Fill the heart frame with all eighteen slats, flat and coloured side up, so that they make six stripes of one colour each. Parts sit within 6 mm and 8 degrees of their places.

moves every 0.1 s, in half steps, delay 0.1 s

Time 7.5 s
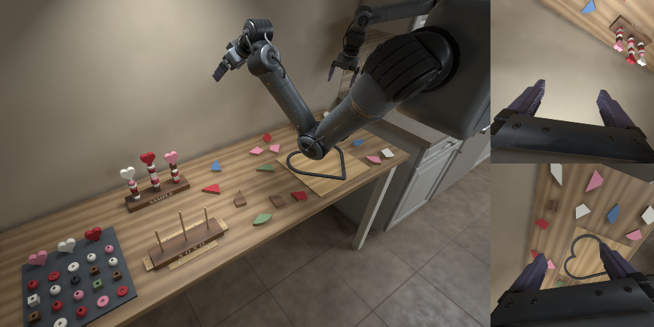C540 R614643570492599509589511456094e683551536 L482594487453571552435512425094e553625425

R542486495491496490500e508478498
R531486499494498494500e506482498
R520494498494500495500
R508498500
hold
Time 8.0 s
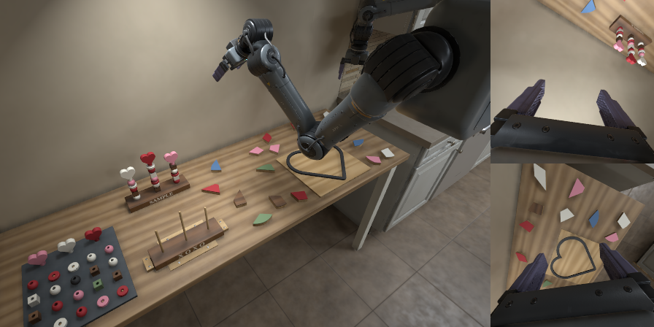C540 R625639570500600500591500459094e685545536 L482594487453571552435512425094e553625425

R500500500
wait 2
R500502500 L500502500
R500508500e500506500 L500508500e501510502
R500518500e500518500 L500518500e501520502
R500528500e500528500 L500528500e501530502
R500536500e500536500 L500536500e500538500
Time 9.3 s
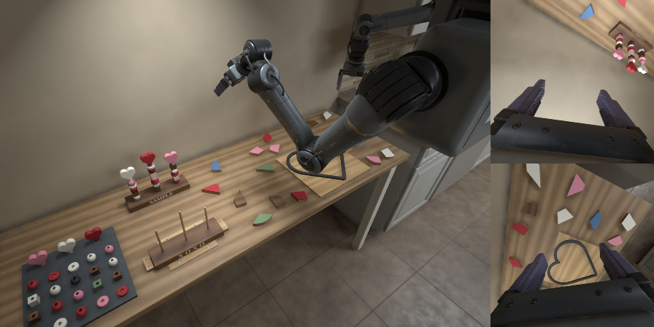C540 R625654569500600500591500459094e685559536 L482609487453571552435512425094e554639424

R500536500e500538500 L500536500e501538502
R500538500e500538500 L500536500e500538500
R500536500e500536500 L500536500e500538500
R500538500e500538500 L500538500e502540499
R500538500e502538499 L500540500e502540499
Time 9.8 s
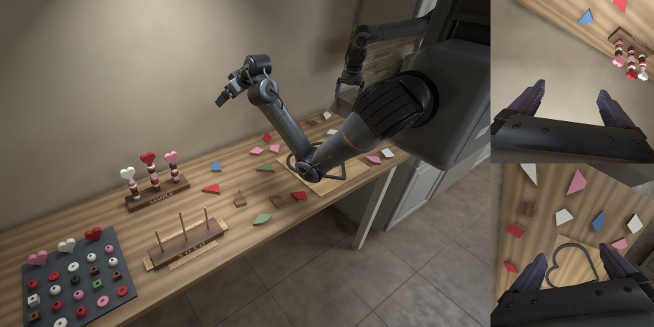C540 R625664570500600500591500459094e685569536 L482619487453571552435512425094e554649424

R500538500e502538499 L500538500e500540500
R500540500e500540500 L500538500e500540500
R500538500e500538500 L500538500e501540502
R500538500e500540500 L500540500e502540499
R500536500e500538500 L500538500e500538500
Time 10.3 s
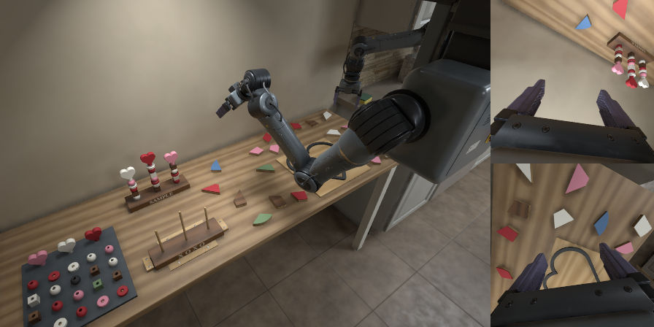C540 R625675570500600500591500459094e685580536 L482630487453571552435512425094e554660424

R500538500e500538500 L500538500e500540500
R500542500e500540500 L500540500e500542500
R500542500e500542500 L500542500e502542499
R500540500e500540500 L500540500e502540499
R500538500e502538499 L500536500e500538500
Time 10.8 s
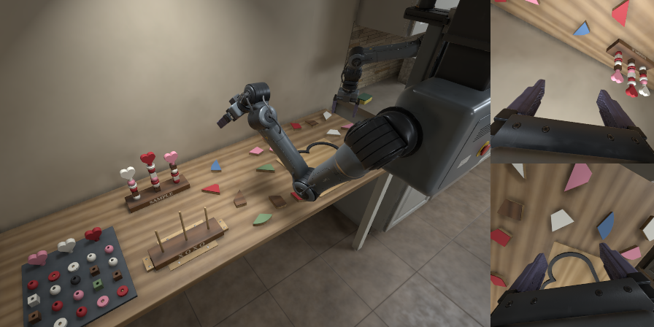C540 R625686570500600500591500459094e685592536 L482642487453571552435512425094e554671424

R500536500e502536499 L500536500e501538502
R500536500e502538499 L500536500e501538502
R500532500e502536499 L500532500e499536503
R500524500e502530499 L500524500e496532508
R500516500e502518499 L500516500e497522505
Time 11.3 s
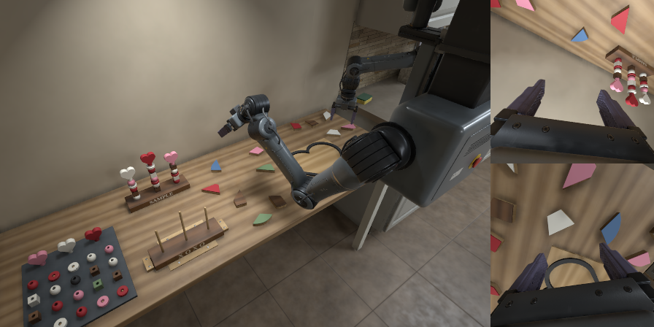C540 R625696569500600500591500459094e685602536 L482652487453571552435512425094e554682425

Le501508502
hold
hold
R500502500
hold
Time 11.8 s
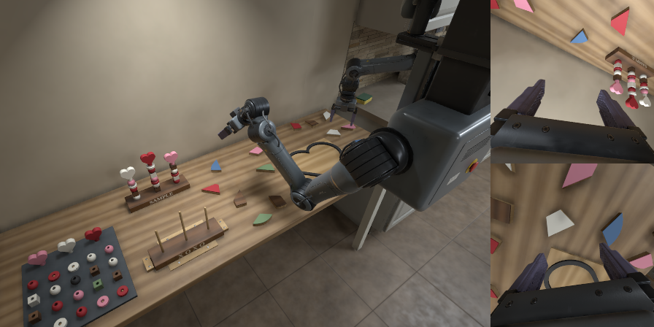C540 R625698569500600500591500459094e685604536 L482654487453571552435512425094e553684425

B500501501
B502504507
B504511518
B504518531
B502525542
B502532552
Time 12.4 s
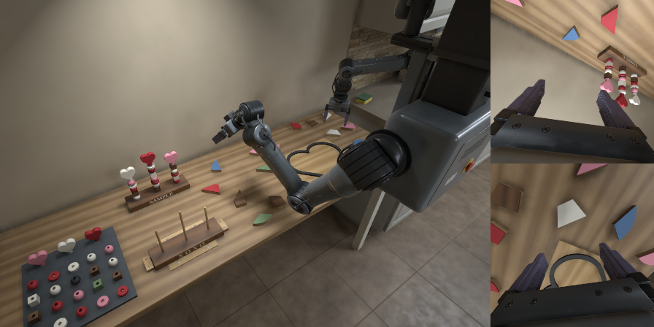C540 R612698568500600500593500464094e674604537 L474654478450571550439512422094e548684420

B503537560
B505541567
B508544571
B511545574
B513545575
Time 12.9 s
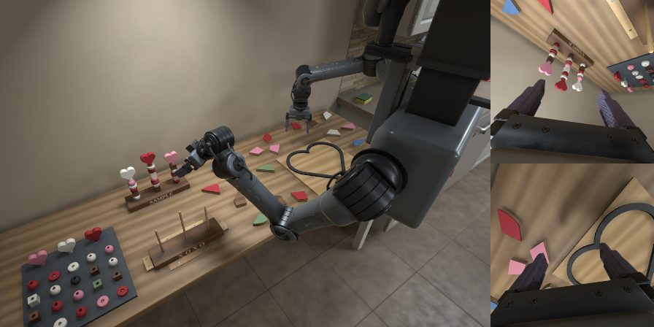C540 R557698548500600500599500487094e624604532 L444654427440571537459512410094e530684389

B513544574
B512542570
B512539565
B511535558
B509529549
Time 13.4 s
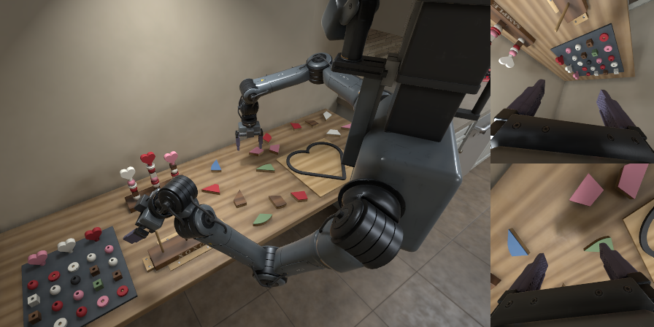C540 R498698512500600500599500515094e567604516 L422653365432571519485512402094e515684352

B507523539
B505516528
B503509516
hold
hold
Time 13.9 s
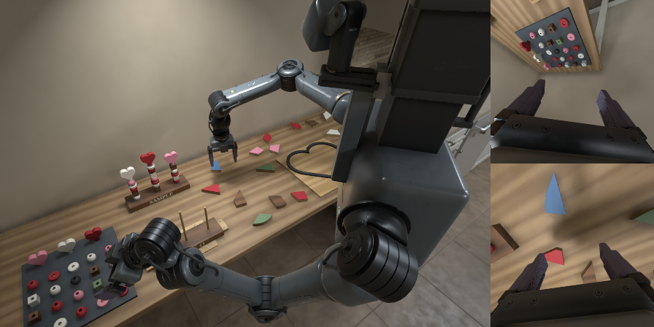C540 R474698489500600500596500528094e541604502 L418653334430571510498512401094e512684333

R509500504500502500468 B500500500
R519502506500504500500
R542506514500512500500
R569508527500518500500
R595510538500524500500
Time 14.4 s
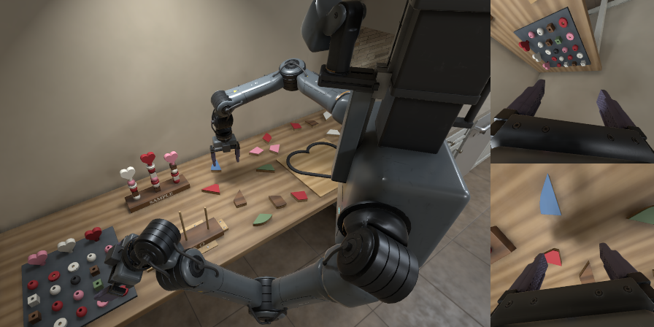C540 R478699491500600500597500523093e545605505 L418654333430571509499512401094e512684333

R611512541500528500500
R618514544498530499500
R618514544498532499500
R618512544501532498500
R618512544501530498500
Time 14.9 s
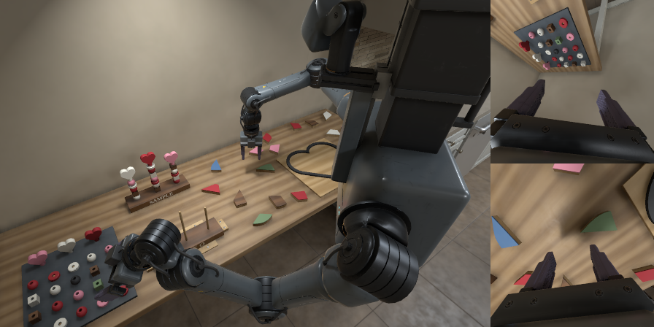C540 R508702502500600500600500496062e575609517 L418654333430571509499512401094e512684333

R618514544500530500500
R618514544500530500500
R618514544500530500500
R616514543498530499500
R618514544498530499500
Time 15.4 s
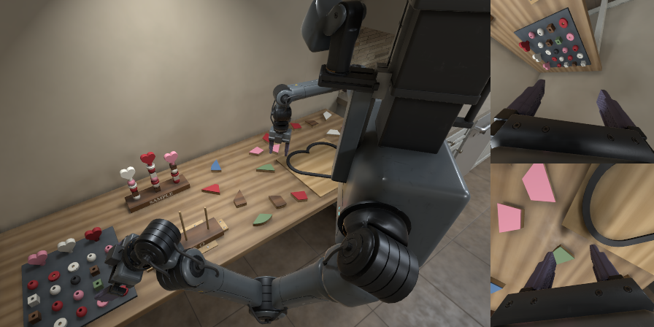C540 R540706515500600500595500468062e610616516 L418654333430571509499512401094e512684333

R617514546501532498500e601496458
R618514544501532498500e585468458 Le503500497
R617512546500530500500e575458458 Le501502498
R617510546500530500500
R617510546503530499500
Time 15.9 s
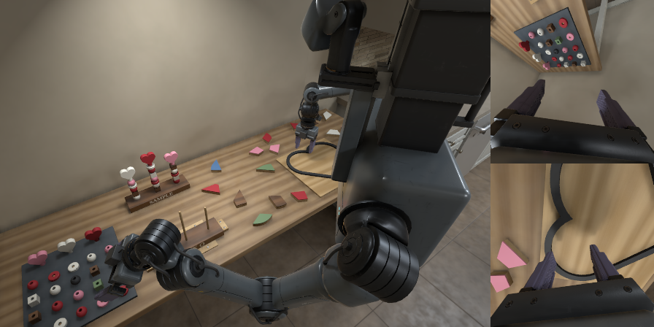C540 R573710527500600499581499441062e637612505 L418654333430571509499512401094e513684333

R616514543500530500500
R618514544500532500500e546494459
R618512544500530500500e537500464
R616510543500530500500e530496470
R618506544501532498500e524498475
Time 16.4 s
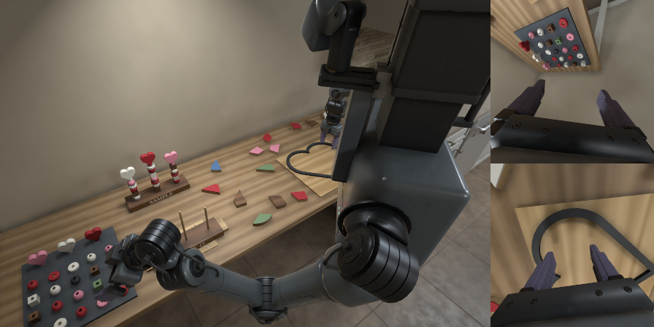C540 R606713540500600499560499420062e651609493 L418654333430571509499512401094e512684333

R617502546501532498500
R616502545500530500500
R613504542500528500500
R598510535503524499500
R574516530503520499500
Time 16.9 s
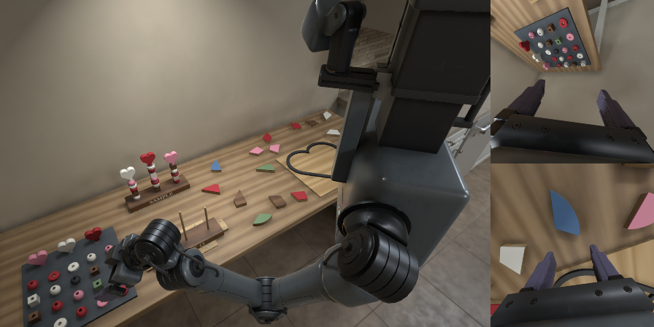C540 R639714553500600499534499406062e654609490 L418654333430571509499512401094e512684333

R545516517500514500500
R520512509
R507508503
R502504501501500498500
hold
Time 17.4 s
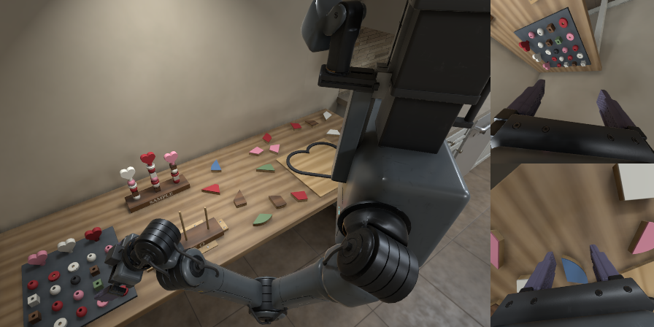C540 R650717557500600500524500403062e652612492 L418654333430571509499512401094e512684333

hold
hold
R494500499
R486500498
R467500495e503504497
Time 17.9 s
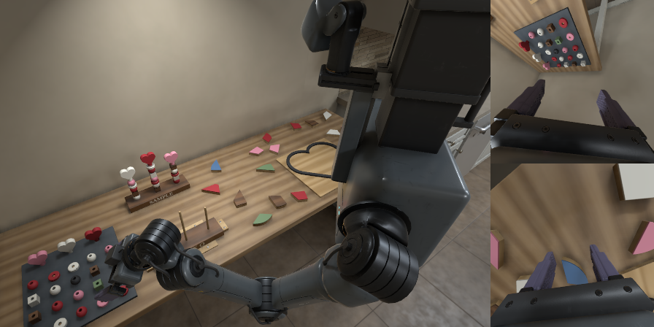C540 R650718557500600500524500403062e652611492 L418654333430571509499512401094e512684333

R454500491500502500500e506506496
R446500490e503506497
R449500491
R463500495
R479500498
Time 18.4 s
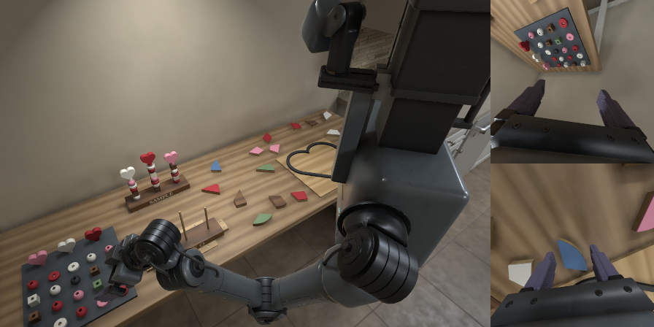C540 R638718555500600500523500403062e652613492 L418654333430571509499512401094e512685333

hold
hold
hold
R500518500
R501534498500502500476
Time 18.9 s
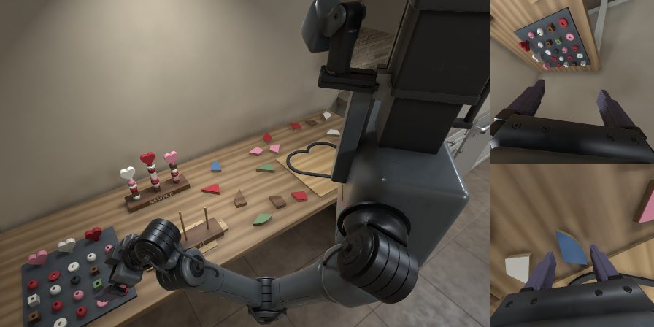C540 R635718555500600500523500403062e652613492 L418654333430571509499512401094e512685333

R499526497
R498510499
R502502501
hold
hold
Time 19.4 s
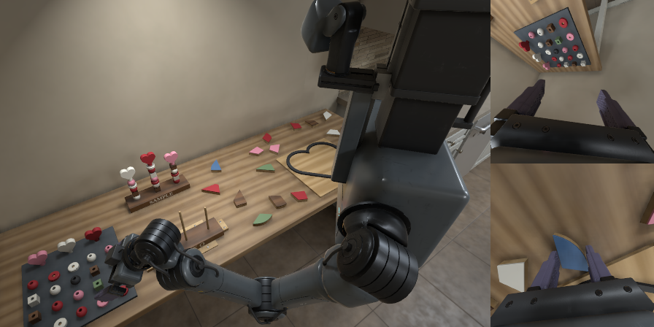C540 R635723555500600500522500402045e651615493 L418654333430571509499512401094e512685333

hold
hold
R500500500500500500493
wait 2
R500484500
R498466499500498500500
R496456498500492500500
R492456499500484500500
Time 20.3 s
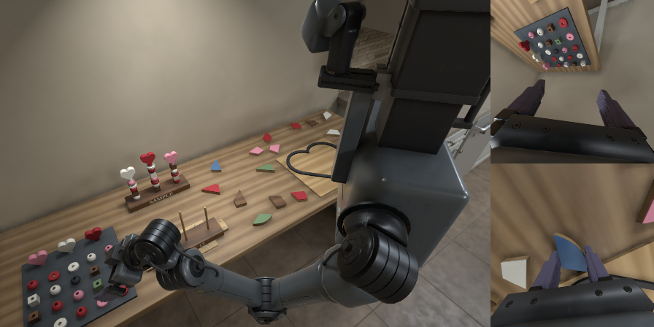C540 R635719554500600500523500403044e652613492 L418654333430571509499512401094e512685333

R482464497499464502500e502482496
R469474496499444502500
R461486494500428500500
R456496492501418498500
R454500491500414500500e486482513
